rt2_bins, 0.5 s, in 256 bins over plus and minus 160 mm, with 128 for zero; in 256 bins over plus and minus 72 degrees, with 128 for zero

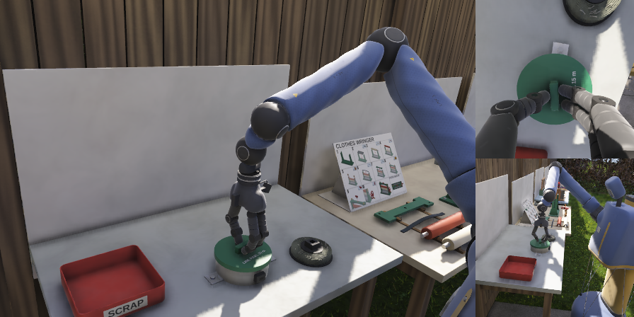R 645 -73 88, 0 0 -100, -97 25 0, 18, tips 0 -20 177, 15 16 177, -15 23 179. Base. Camera 173 678 652, 53 -78 -35, -81 -58 6

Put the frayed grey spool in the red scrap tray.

0 105 93 150 128 128 126 164 128 114 128 128 144 129 128 137 128 128 128 128
